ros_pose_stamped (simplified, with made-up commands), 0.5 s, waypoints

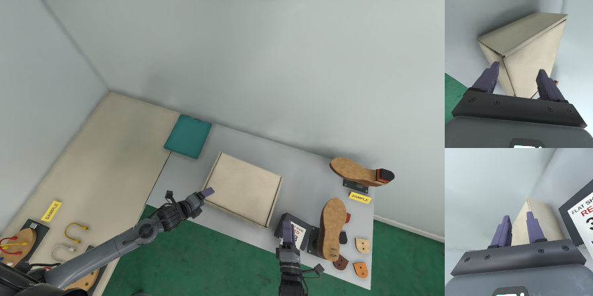R 334 -200 997, 96 21 -19, -5 -53 -84, 32. L 334 139 943, 62 -34 -71, 63 -34 70, 76. Base. Head 20 66. Camera 216 20 1792, 38 14 -91, 34 -94 0
right_pose: {position: {x: 0.3338, y: -0.2003, z: 0.9972}, orientation: {x: -0.706, y: 0.307, z: -0.519, w: 0.372}}
right_gripper: {position: 0.0323}
left_pose: {position: {x: 0.3341, y: 0.1385, z: 0.9429}, orientation: {x: 0.794, y: 0.475, z: 0.192, w: 0.326}}
left_gripper: {position: 0.0760}
base: {forward: 0.0000, left: 0.0000, turn_left: 0.000}
head: {pan: 0.349, tilt: 1.150}

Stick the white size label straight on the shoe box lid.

right_pose: {position: {x: 0.2271, y: -0.2397, z: 0.8997}, orientation: {x: -0.518, y: 0.548, z: -0.506, w: 0.419}}
right_gripper: {position: 0.0293}
left_pose: {position: {x: 0.3342, y: 0.1388, z: 0.9429}, orientation: {x: 0.794, y: 0.475, z: 0.193, w: 0.326}}
base: {forward: 0.0000, left: -0.0001, turn_left: 0.000}
